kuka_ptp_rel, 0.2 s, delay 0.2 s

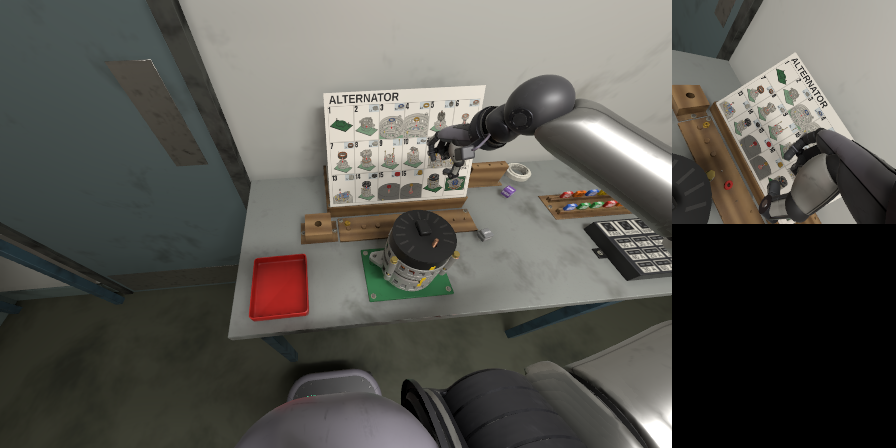R joints 145 74 51 110 -84 -64 20, 488 -259 274, -1 0 -100, 97 24 -1, 19, tips 14 17 91, 14 61 92, 5 36 62, -8 34 55. Torso joints 813. Base. Head -6 54. Camera 122 -10 616, 58 -6 -81, -10 -100 0

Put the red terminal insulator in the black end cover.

PTP_REL {A1 -7.77, A2 -1.83, A3 -0.81, A4 -4.85, A5 8.10, A6 5.81, A7 -16.71}
GRIP(19.0)
